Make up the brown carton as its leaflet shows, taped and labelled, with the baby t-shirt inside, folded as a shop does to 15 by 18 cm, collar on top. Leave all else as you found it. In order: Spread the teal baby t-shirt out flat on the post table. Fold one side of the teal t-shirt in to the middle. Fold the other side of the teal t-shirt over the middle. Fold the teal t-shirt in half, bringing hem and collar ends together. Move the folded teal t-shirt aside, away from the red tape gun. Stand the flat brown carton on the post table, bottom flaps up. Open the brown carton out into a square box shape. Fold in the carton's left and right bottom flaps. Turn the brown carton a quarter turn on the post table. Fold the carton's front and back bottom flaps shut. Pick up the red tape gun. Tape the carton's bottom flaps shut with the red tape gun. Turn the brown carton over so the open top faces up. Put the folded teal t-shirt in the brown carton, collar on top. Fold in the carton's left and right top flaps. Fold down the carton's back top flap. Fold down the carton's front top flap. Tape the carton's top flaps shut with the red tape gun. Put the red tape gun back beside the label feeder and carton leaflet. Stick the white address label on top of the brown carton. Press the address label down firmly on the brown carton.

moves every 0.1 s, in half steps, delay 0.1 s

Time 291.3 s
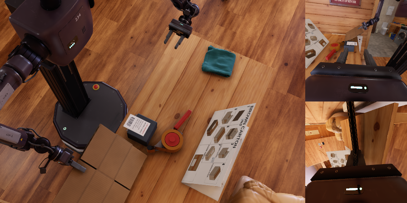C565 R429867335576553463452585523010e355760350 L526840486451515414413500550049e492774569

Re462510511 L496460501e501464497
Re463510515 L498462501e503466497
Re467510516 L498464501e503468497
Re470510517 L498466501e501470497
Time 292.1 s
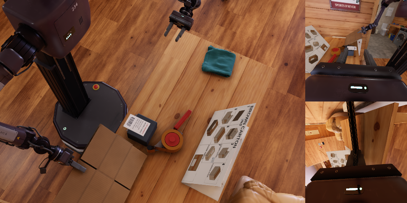C565 R429868335576553463452585523010e342764357 L525824485451515414413500550049e492759569

Re481508524 L497474503e504472494
Re486506520 L498478501e504478494
R498496501 L498484501e501486497
L496490501e501492497
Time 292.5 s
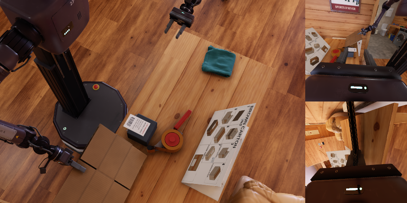C565 R429867335576553463452585523010e339765361 L525820485451515414413500550049e493753568

Le499498498
L498496501
hold
hold
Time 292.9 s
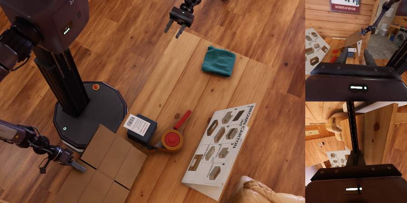C565 R429867335576553463452585523010e339765361 L525819485451515414413500550049e493753568

hold
R502496499
R509496497
R518496490500500500500
R524494485
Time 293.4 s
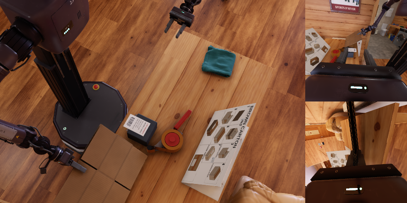C565 R431867335576553463452585524010e339766361 L525819485451515414413500550049e493753568

R531492481500500500500
R534490477501500502500
R538490476
R542490475501500502500
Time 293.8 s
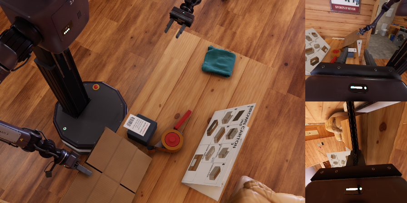C565 R438866330575555463451584524010e340768361 L525819485451515414413500550049e493753568

R543490472501500502500
R543488472501500502500
R540488475503500503500
R538486476503500503500
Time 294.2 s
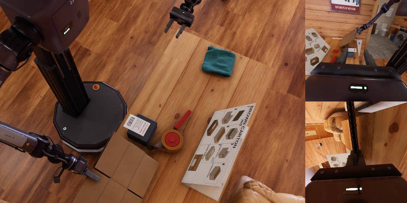C565 R447865325574557464449582525010e343772361 L525819485451515414413500550049e493753568

R535486479501502504500
R532486482501500504500
R526486484501500504500
R523484486502500506500
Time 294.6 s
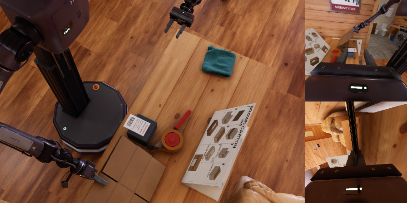C565 R456862319571561465445579527010e347776360 L525819485451515414413500550049e493753568

R521480488505500507500
R523478488505500509500
R521478488504500511500
R519476489506500511500
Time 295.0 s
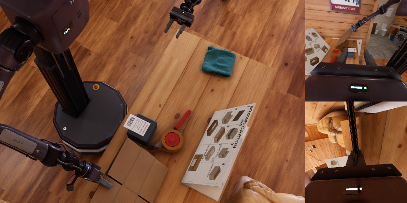C565 R462858316567567467440574530010e351776358 L525819485451515414413500550049e492753568

R516476492506500511500
R513474495506500513500
R508472497507500514500
R504472499507500514500
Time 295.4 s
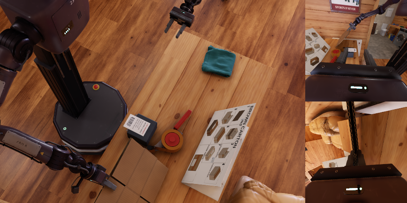C565 R465854315560574470434567533010e354777356 L525819485451515414413500550049e492753568

R498470505507500514500
R493468511508500516500
R490464514511500519500
R489464517512500523500
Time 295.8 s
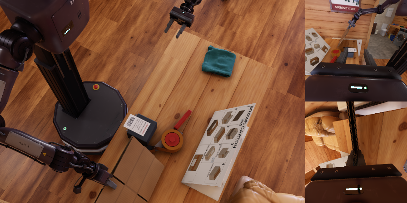C565 R465847316549584476425554537010e360776354 L525819485451515414413500550049e492753569

R489464518510500522500
R489468518509500520500
R490476514507500514500
R493482509505500509500
